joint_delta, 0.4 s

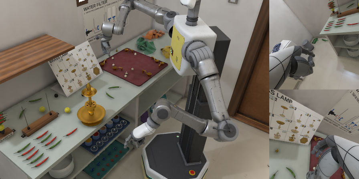R joints 77 75 -85 130 76 -96 143, 525 -334 300, -17 18 -97, 26 -94 -22, 53, tips 13 16 134, 26 85 135, 7 85 135, -11 43 71. L joints -15 48 12 135 37 -84 30, 426 496 232, -5 2 -100, -98 -18 4, 0, tips 27 -85 102, 31 -119 131, 6 -43 70, -11 -41 64. Torso joints 846. Base. Camera 601 1301 1189, -14 -79 -60, -99 16 2

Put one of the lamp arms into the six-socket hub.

R432620475510437544436499t500500500i500500500m500499500r500500500 L501501500501501498501500t500501501i500501500m501500499r500500501 T499 B500500500
